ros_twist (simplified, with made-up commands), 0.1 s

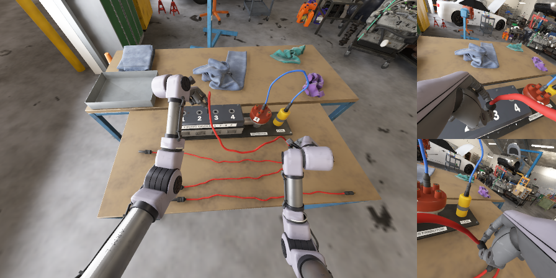R 523 -391 121, 24 8 -97, 65 -75 10, 2, tips 15 34 123, 21 58 125, 5 45 63, -12 43 55, -28 40 51. L 702 7 220, -18 -67 -72, -97 0 24, 3, tips 14 -34 123, 21 -58 125, 5 -45 62, -12 -43 55, -28 -40 51. Base. Head 0 59. Camera 228 0 697, 51 0 -86, 0 -100 0

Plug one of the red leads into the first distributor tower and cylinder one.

right_twist: {linear: {x: 0.000, y: 0.000, z: 0.000}, angular: {x: 0.00, y: 0.00, z: 0.00}}
right_gripper: {position: 0.000}
right_thumb: {thumb_x: 0.000, thumb_y: 0.000, thumb_z: 0.000}
right_index: {index_x: 0.000, index_y: 0.000, index_z: 0.000}
right_middle: {middle_x: 0.000, middle_y: 0.000, middle_z: 0.000}
right_ring: {ring_x: 0.000, ring_y: 0.000, ring_z: 0.000}
right_little: {little_x: 0.000, little_y: 0.000, little_z: 0.000}
left_twist: {linear: {x: 0.000, y: 0.000, z: 0.000}, angular: {x: 0.00, y: 0.00, z: 0.00}}
left_gripper: {position: 0.000}
left_thumb: {thumb_x: 0.000, thumb_y: 0.000, thumb_z: 0.000}
left_index: {index_x: 0.000, index_y: 0.000, index_z: 0.000}
left_middle: {middle_x: 0.000, middle_y: 0.000, middle_z: 0.000}
left_ring: {ring_x: 0.000, ring_y: 0.000, ring_z: 0.000}
left_little: {little_x: 0.000, little_y: 0.000, little_z: 0.000}
cmd_vel: {linear: {x: 0.076, y: 0.230}, angular: {z: -0.11}}
head: {pan: 0.00, tilt: 0.00}
